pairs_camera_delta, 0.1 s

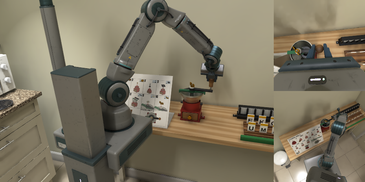R 413 -65 1294, 24 47 85, 94 12 -33, 27. Base. Camera 727, -6 -92 -39

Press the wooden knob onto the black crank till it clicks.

position x=+1 y=+4 z=+6 rotation rx=+0.2 ry=-0.1 rz=+0.2 grip=-10 | base forward=+0 left=+0 turn_left=+0.0
